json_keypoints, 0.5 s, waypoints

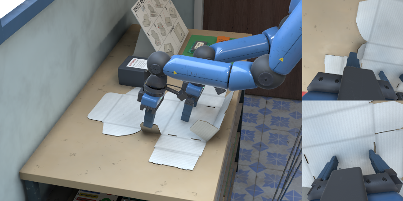R 493 -13 17, 21 -1 -98, -7 -100 0, 94. L 589 180 73, 18 -1 -98, -7 -100 -1, 0. Base. Camera 213 1480 976, 23 -82 -52, -97 -26 -2
{"right": {"points": [467.1, -11.3, 134.6, 496.7, 43.7, 17.3, 488.9, -69.9, 17.3]}, "left": {"points": [567.9, 180.4, 191.2, 588.4, 169.5, 73.0, 589.9, 189.5, 73.2]}, "base": [0.0, 0.0, 0.000]}

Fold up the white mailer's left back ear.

{"right": {"points": [466.6, -12.9, 123.5, 495.1, 42.3, 6.2, 488.0, -71.4, 6.2]}, "left": {"points": [569.0, 139.4, 186.9, 584.5, 118.9, 69.2, 595.5, 137.1, 69.4]}, "base": [0.0, -0.1, 0.000]}
